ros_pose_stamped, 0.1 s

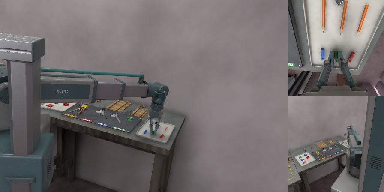R 381 -609 27, 0 0 -100, -27 -96 0, 10. Base. Camera -797 -334 607, 94 -16 -31, -12 -98 13
pose: {position: {x: 0.3814, y: -0.6086, z: 0.0275}, orientation: {x: 0.991, y: -0.136, z: -0.001, w: 0.002}}
gripper: {position: 0.0104}
base: {forward: 0.0000, left: 0.0000, turn_left: 0.000}

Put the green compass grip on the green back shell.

pose: {position: {x: 0.4008, y: -0.5972, z: 0.0504}, orientation: {x: 0.989, y: -0.145, z: -0.001, w: 0.002}}
gripper: {position: 0.0082}
base: {forward: 0.0001, left: 0.0001, turn_left: 0.000}
